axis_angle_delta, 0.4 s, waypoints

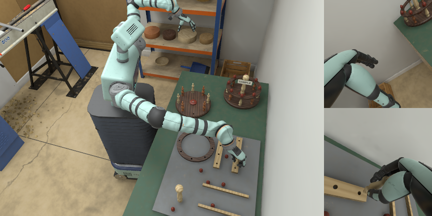R 669 -484 961, 0 -1 -100, 79 -61 1, 11, tips 12 28 104, 20 51 105, 5 51 105. L 401 369 1147, 0 0 -100, -100 0 0, 81, tips 13 10 103, 18 -89 104, 3 -90 105. Base. Camera 452 -1070 2014, -12 65 -75, 99 10 -8

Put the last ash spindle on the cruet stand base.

right position: -0.7 1.1 1.4; rotation: -0.06 0.92 -0.39 0.1; gripper: 0.0; thumb: 0.1 1.1 -0.4; index: -0.1 -0.5 -0.2; middle: 0.1 -0.6 -0.2
left position: 0.0 0.0 0.0; rotation: -0.97 0.26 -0.04 0.1
